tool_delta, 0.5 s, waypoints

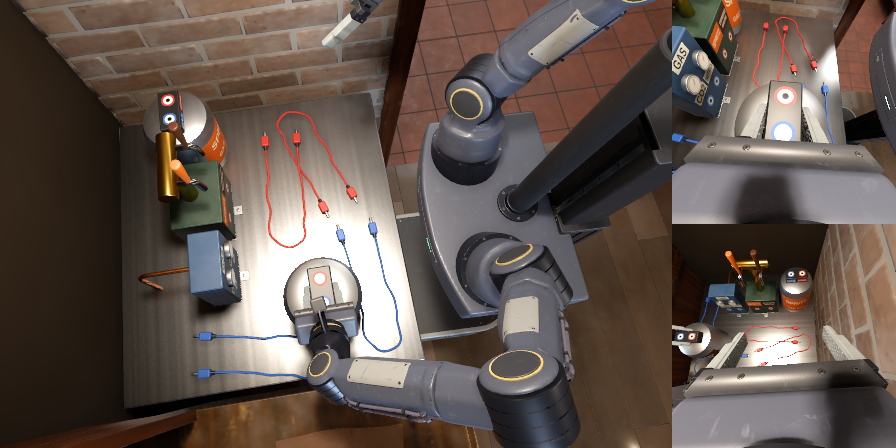R -26 637 583, -65 74 -15, -22 0 98, 110. L -34 926 152, -12 68 73, 99 0 16, 48. Base. Camera 1142, -1 95 30, 100 1 0

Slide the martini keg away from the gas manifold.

R499499499500500500500 L474550463499501501490
